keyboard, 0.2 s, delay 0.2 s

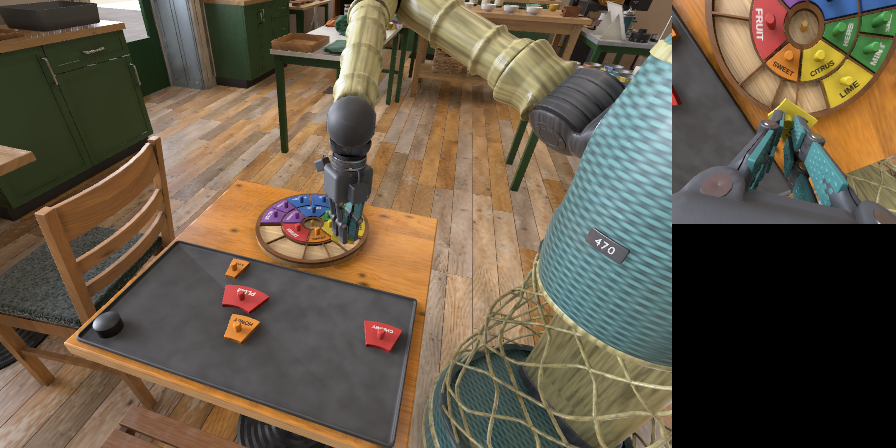R 32 456 580, 0 100 -1, 88 1 47, 12. Base. Camera 1299, 2 61 80, 100 -3 0

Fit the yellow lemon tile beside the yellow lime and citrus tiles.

> d1 f9 w11 e10 x12
